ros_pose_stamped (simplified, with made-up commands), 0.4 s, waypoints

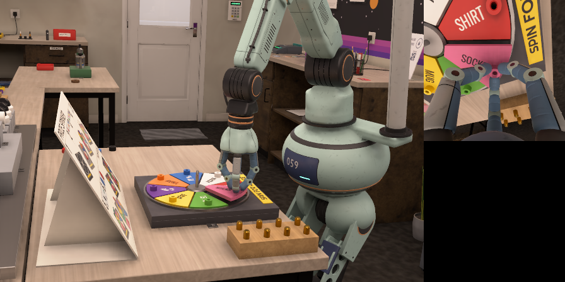R 425 151 69, 0 0 -100, -32 95 0, 13, tips 0 -13 145, 12 8 146, -13 8 146. Base. Camera 1178 1100 500, -56 -79 -26, -82 57 5
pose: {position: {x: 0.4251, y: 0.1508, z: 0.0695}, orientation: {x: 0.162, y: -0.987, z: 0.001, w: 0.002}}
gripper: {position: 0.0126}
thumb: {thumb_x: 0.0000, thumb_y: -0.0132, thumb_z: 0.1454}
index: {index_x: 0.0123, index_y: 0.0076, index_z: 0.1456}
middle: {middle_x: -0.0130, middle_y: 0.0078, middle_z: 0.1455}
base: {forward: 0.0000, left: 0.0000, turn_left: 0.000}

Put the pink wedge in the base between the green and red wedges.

pose: {position: {x: 0.4251, y: 0.1508, z: 0.0555}, orientation: {x: 0.165, y: -0.986, z: 0.002, w: 0.003}}
gripper: {position: 0.0092}
thumb: {thumb_x: 0.0000, thumb_y: -0.0127, thumb_z: 0.1449}
index: {index_x: 0.0118, index_y: 0.0076, index_z: 0.1450}
middle: {middle_x: -0.0124, middle_y: 0.0072, middle_z: 0.1449}
base: {forward: -0.0005, left: 0.0001, turn_left: 0.000}
